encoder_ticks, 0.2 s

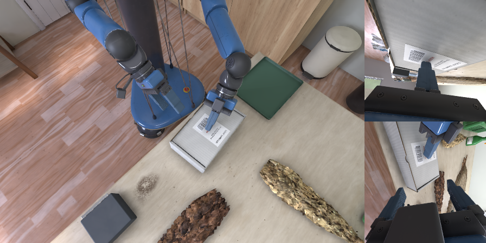R joints -4 -22 128 11 -63 -105, 446 -154 912, 68 21 -70, 67 21 71, 94. L joints -20 10 81 33 -60 -51, 544 -64 823, 32 -62 -72, 89 46 0, 0. Torso joints 701. Base. Camera 700 -264 1440, -33 19 -92, 54 84 -2
2006,1800,3507,2174,1337,856,94,1822,2160,2972,2423,1366,1463,0,701,0,0,2048

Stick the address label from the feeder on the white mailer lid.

2004,1799,3507,2172,1338,859,94,1800,2127,3026,2405,1359,1497,0,701,0,0,2048
